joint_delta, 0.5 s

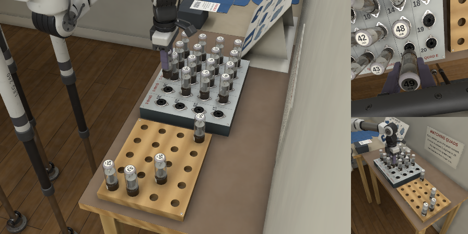R joints -77 98 76 135 75 94 121, 568 48 156, 1 0 -100, -1 -100 0, 29. Torso joints 613. Base. Camera 879 -885 861, -21 69 -69, 96 28 -1

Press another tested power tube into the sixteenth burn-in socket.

R500484537510537484497492 B500500500
